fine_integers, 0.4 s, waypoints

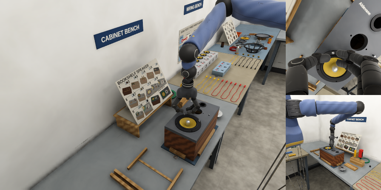R 615 -195 207, 1 0 -100, -92 -39 -1, 15, tips 0 -19 159, 15 17 160, -15 19 161. Base. Camera 437 629 890, 40 -73 -56, -90 -44 -6
61459,-19500,20721,-26174,17242,-39,1462,0,-1929,15862,1517,1714,15987,-1517,1851,16096,0,0,0

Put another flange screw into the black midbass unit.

61416,-33999,23512,-26196,17262,-14,1474,0,-1942,15871,1517,1743,16003,-1517,1764,16025,-3,4,3
